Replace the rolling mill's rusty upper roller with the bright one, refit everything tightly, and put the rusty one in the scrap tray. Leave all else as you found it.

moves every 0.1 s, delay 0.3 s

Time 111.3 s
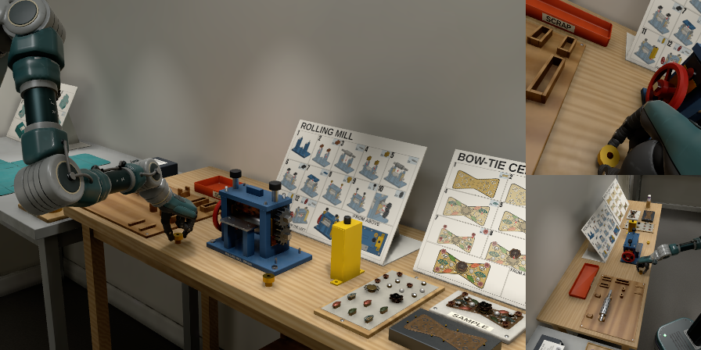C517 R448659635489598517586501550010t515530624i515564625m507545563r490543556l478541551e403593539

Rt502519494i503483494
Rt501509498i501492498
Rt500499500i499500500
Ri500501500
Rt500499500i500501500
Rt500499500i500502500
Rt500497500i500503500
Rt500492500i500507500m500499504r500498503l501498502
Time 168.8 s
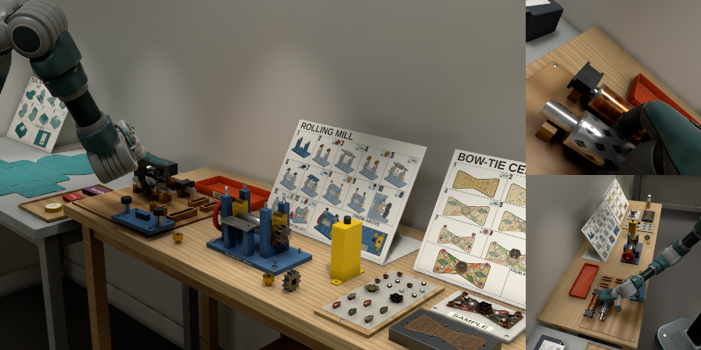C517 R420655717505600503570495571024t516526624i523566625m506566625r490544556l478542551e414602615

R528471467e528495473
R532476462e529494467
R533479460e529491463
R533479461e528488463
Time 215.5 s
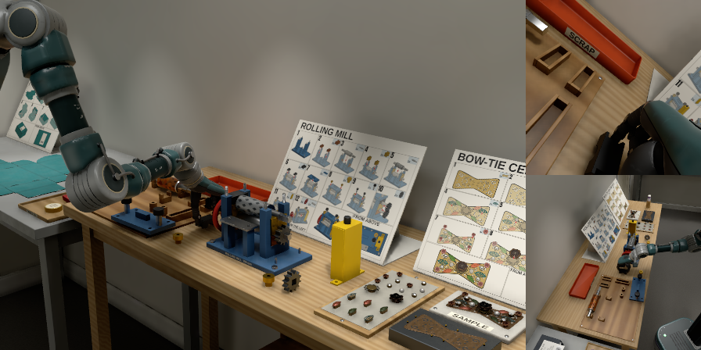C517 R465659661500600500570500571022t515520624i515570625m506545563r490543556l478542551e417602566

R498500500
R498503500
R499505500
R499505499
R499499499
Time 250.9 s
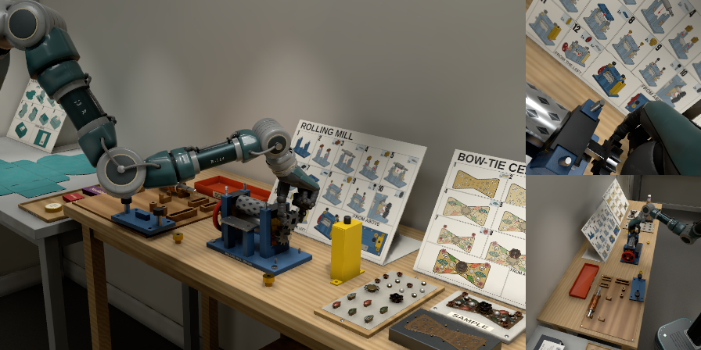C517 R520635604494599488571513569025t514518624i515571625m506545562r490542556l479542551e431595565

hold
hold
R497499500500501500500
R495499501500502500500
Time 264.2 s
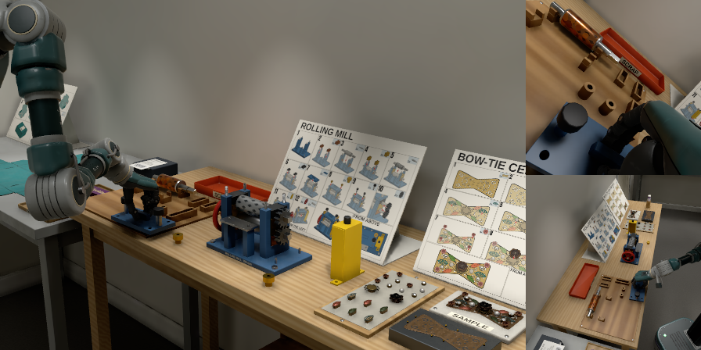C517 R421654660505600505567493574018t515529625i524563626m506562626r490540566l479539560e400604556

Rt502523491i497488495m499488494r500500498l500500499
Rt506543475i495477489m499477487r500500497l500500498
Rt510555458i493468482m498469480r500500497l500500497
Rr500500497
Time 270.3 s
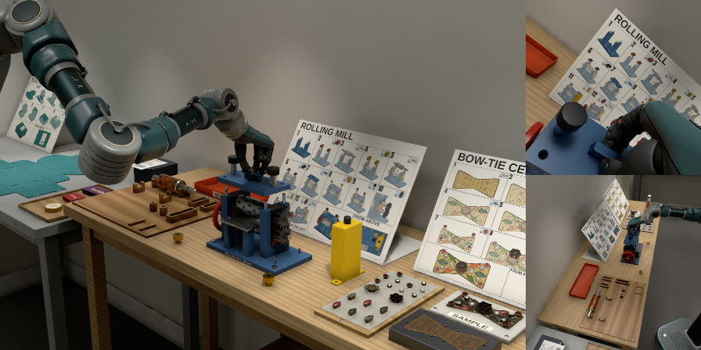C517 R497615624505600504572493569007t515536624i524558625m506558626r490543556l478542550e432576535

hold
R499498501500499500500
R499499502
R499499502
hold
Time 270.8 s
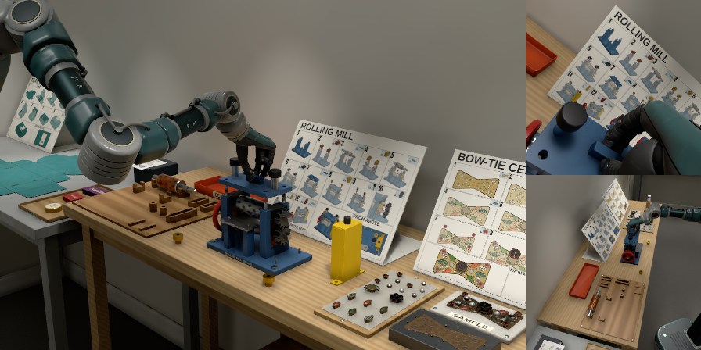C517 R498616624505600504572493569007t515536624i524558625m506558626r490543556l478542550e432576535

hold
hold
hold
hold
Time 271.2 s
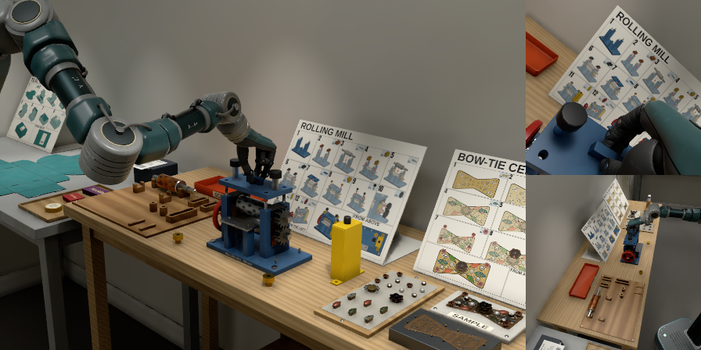C517 R498617625505600504571493570007t515536624i524558625m506558626r490543556l478542550e432576536

R498498499
R498501499
R498502500
R499502500
R499502500
R499502500t509552461i493468481m498470479
R498502501
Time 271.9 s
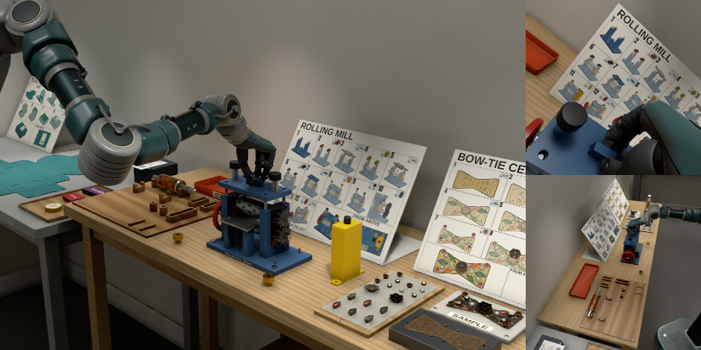C517 R498618624505600504571493570007t515536624i524558625m506558626r490543556l478542550e432576536

R498502501
R499503500
R499502500
R499502500
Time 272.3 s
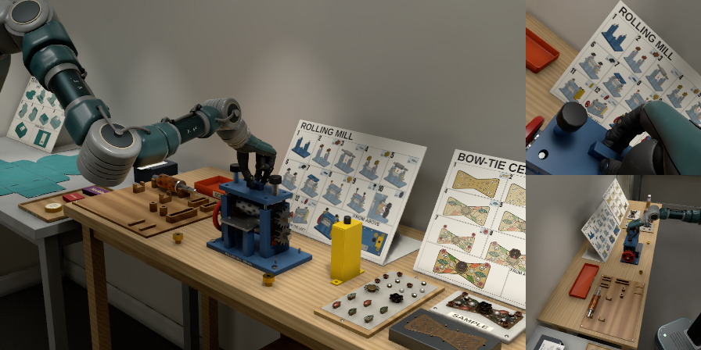C517 R498621624505600504571493570007t515536624i524558625m506558625r490543556l478542550e431577536

R498502500
R498503500
R498502500
R499502500
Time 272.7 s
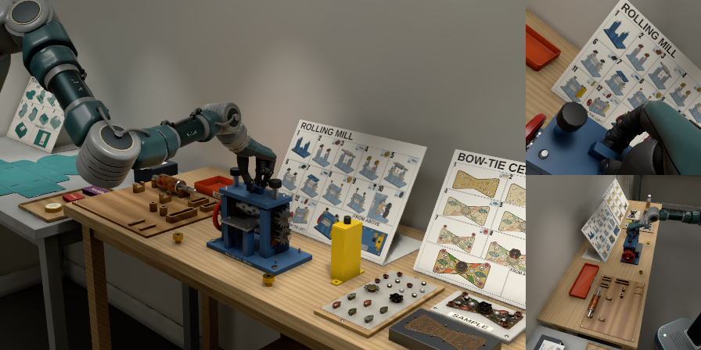C517 R498623624505600504571493570007t515536624i524558625m506558625r490543556l478542550e431578536

hold
R499497500500500500500
hold
hold
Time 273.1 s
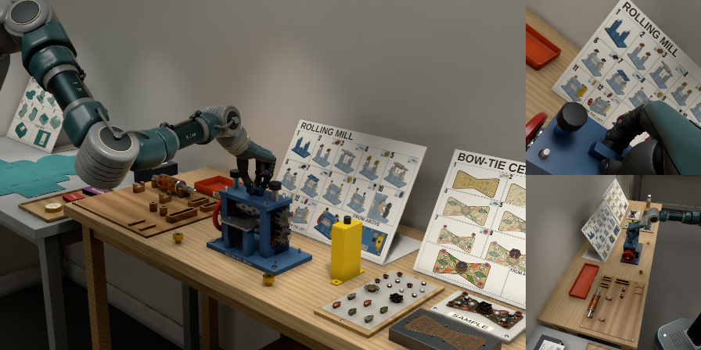C517 R498624624506600505571493570007t515536624i524558625m506558625r490543556l478542550e431578537

hold
hold
hold
R498500500t506545472i495474486m498475484
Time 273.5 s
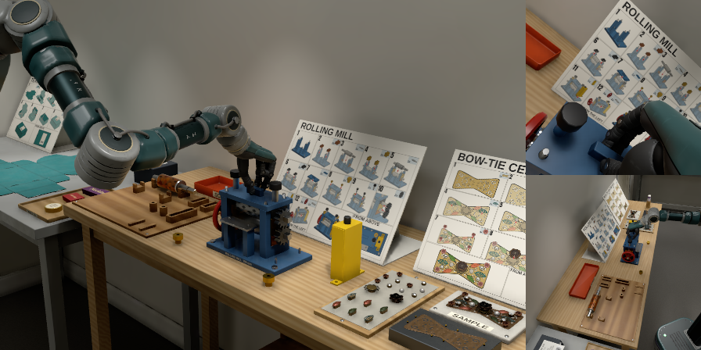C517 R498624624505600505571493570007t515536624i524558625m506558625r490543556l478542550e431578537

Rt501519493i498489496m500490495
Rt500499500i500501500m499500500
R499500500499500501500t500499500m499501500
Rt500499500i500502500m499501500
Rt500499499m500502499
Rt500496499i500505499m500505499r500499501l500500501
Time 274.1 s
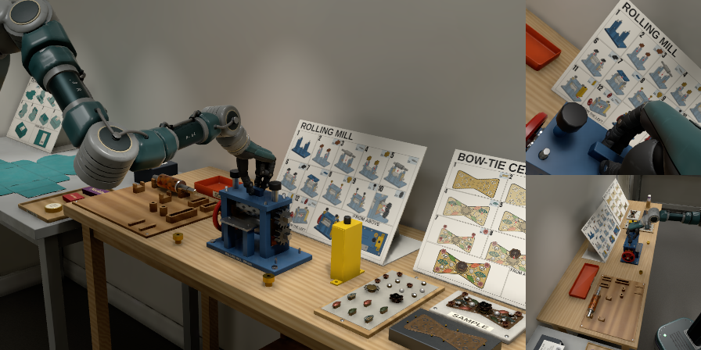C517 R498624624506600505571493570011t515534624i524559626m506559626r490543556l478542550e430578537

Rt500492500i500507500m500508500r500498504l501497503
Rt500494501i500505500m501505500r500499503l500499504
Rt500498501r500499506l501498504
Rm500499500l500499505
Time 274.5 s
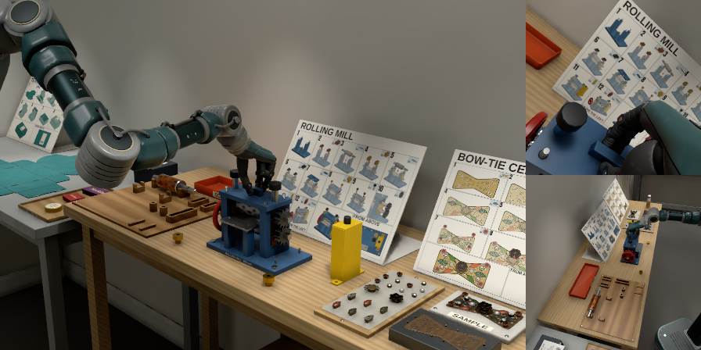C517 R498624624505600504571494570017t515531623i524563625m506563625r490542557l478541551e431578537

R499495501
R499488501r500500502l500501503
R499481501r500500502l501500502
R498478501
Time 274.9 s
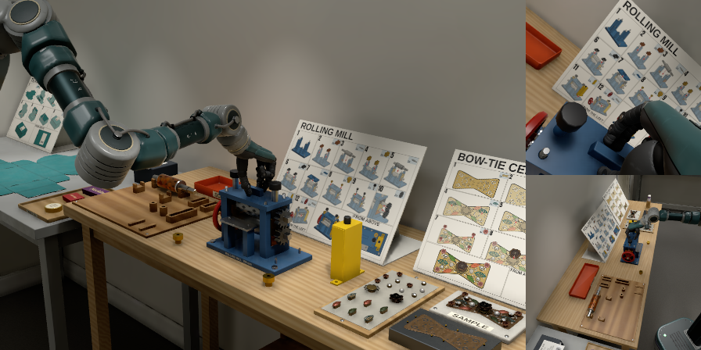C517 R498624624505600504571494570025t515527624i524566625m506567625r490541563l478539557e431578537

R498480500r500499502
R499483500
R499490500
R499496501
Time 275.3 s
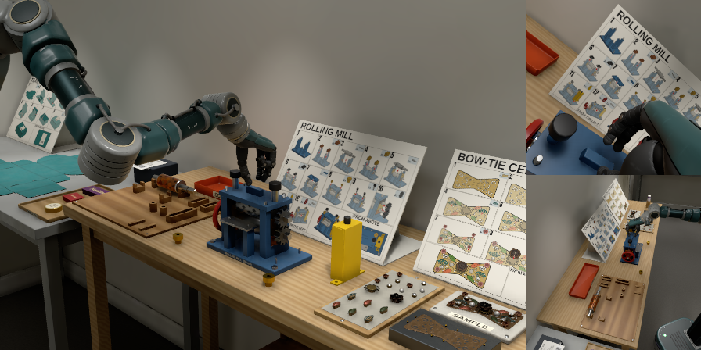C517 R498616624505600504571493570024t515527624i524566625m506566625r490541565l479539560e432576536

hold
hold
hold
hold
hold
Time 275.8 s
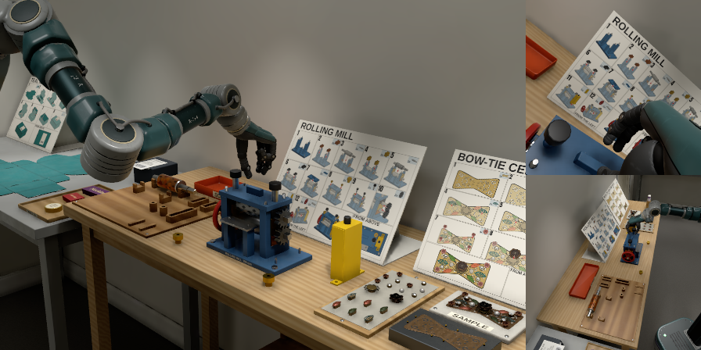C517 R498613624505600504571494570024t515527624i524566625m506566625r490540566l479539560e433575536

R499500502
hold
R499499501
R499499500
hold
Ri500501500
Rt500492501i499510502m500494496
Rt500479502i496524502m499481479
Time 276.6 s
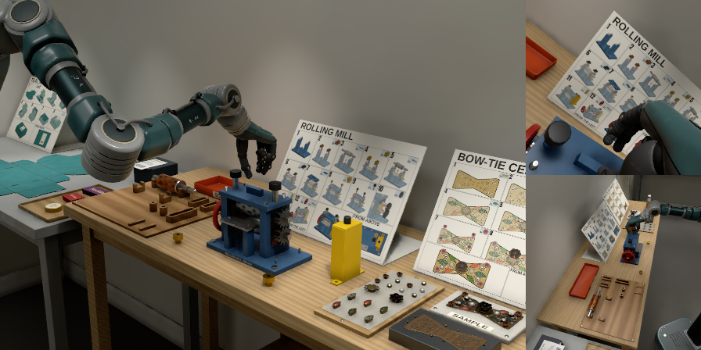C517 R498613625505600504571494570024t515527624i524566625m506566625r490540566l479539560e434575536

Rt500468500i496533499m500479463
Rt500470497i494527496m501486462
Ri494515496m501498475
Ri496505498m500500487
Rm500500494
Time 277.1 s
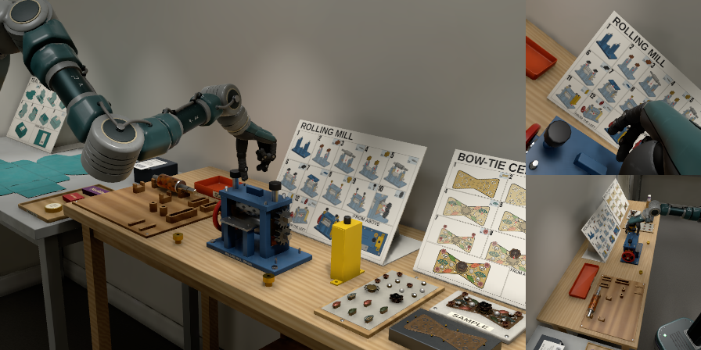C517 R498613625505600504571494570047t515506627i521591627m505547602r490540566l479539560e434575536

hold
Rt500506501i500494501
R496493501t500512502i500487502
R490486502501501501500t500515501i500483501
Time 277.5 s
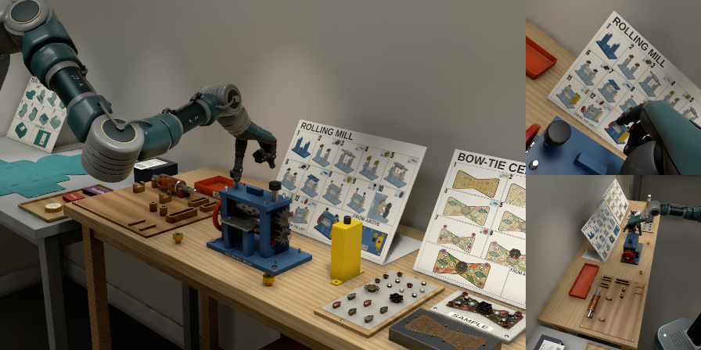C517 R498613624505600504571494570071t515488623i515605624m506544576r490540566l479539560e434575536

R476486506502503502500t500512500i500486500
R462493509502504503500t500510500i500488500
R452497511502505503500t500511500i500487500
R448499512502505504500t500512500i500495500e484512499
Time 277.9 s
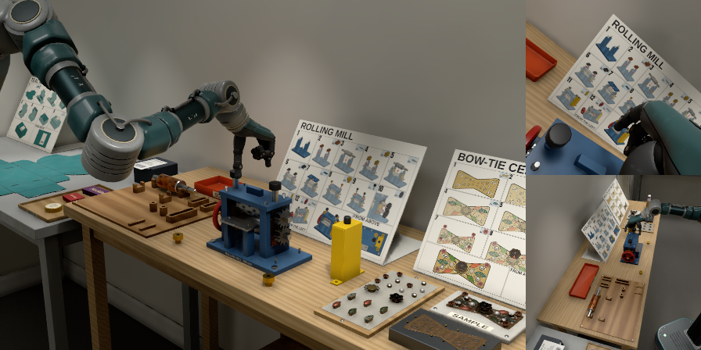C517 R496610625504600505571494570053t515500625i515592625m506543575r490540566l479539560e433574535

R447500512502505504500t500510500i500495500e484512500
R447501512502505504500t501508499i501488499m500500499r500500499l500501499e483514502
R447505512503505505500t500498500i500499500r499500500l500501500e481516504
R450511511503505505500t501500500i500499500
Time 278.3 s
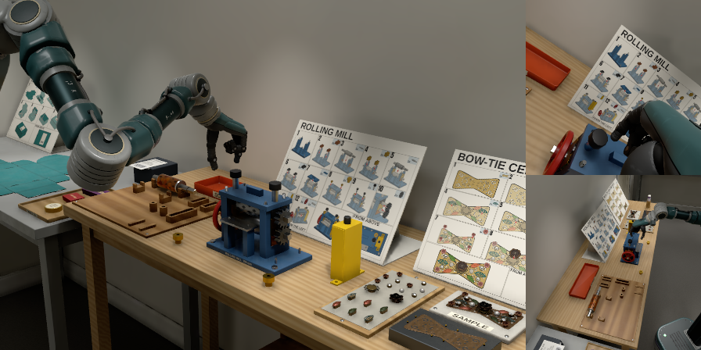C517 R477608629500600508576495564031t515514625i515577625m506543575r490540566l479539560e427579535

R461525509502505504500t500499500i499504500
R474540506502504504500t500501500m500500501
R486550503501503503500r501500500
R495553501501503502500
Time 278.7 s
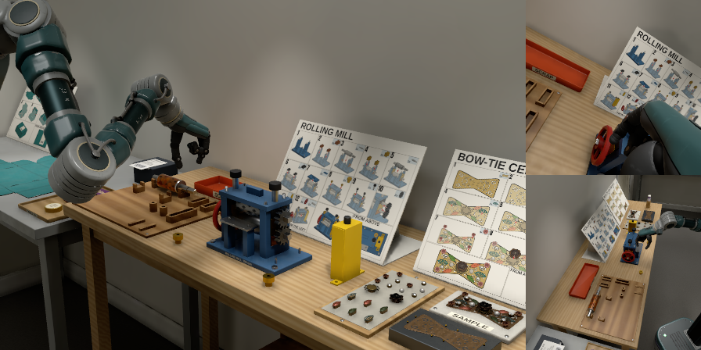C517 R455610634495599512581497558025t515518624i516573625m506543574r490540566l479540559e418586536

R499553500501503502500e480506501
R500550500501502502500l500499500
R499541500501502501500
R499530500501502501500
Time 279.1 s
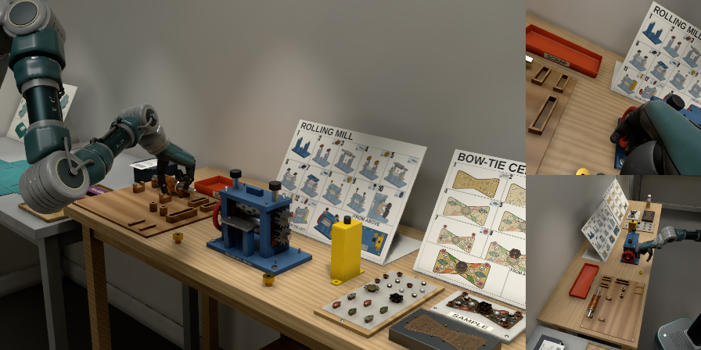C517 R448630635491599514585500553025t515519624i515575625m506543575r490540566l479540560e405592537

R499517500
R499506500
hold
hold
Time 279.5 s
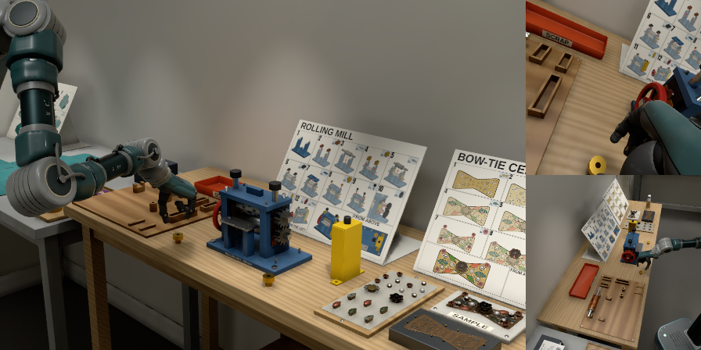C517 R448648635489598516586501551025t515519624i515575625m506543575r491540566l479539560e399595539

R500506500e505499499
R500512500e509498498
R500515501e511497498
R499515501e507498500
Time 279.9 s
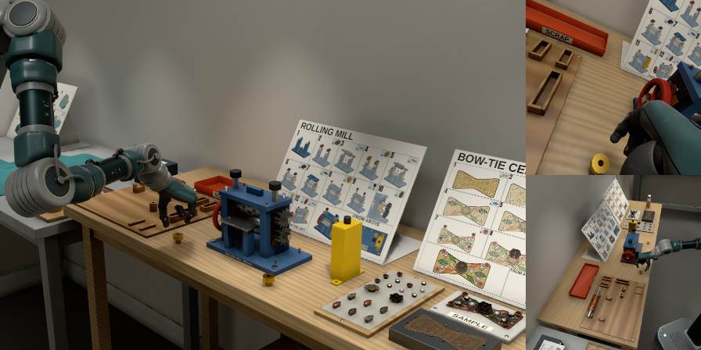C517 R448649635489598516586501551025t515519624i515575625m506543575r491540566l479539560e398595539

R499514500501500500500e501500501
R499513500
R499508500
hold
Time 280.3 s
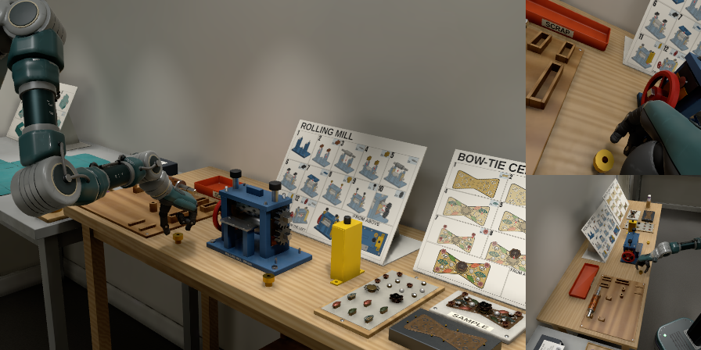C517 R448655635489598516586501551025t515519624i515575625m506543575r491540566l479539560e401594539

hold
Rt500503500i500498500
Rt500505500i500496500
Rt500505500
Rt500504500i500496500
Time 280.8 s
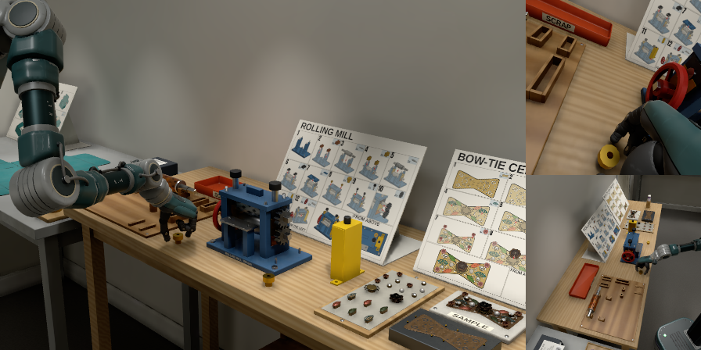C517 R448659635489598517586501551025t515519624i515575625m506543575r491540566l479539560e400595539

Rt500504500i500496500
Rt500504500i500496500
Rt500504500i500496500
Rt500504500i500496500
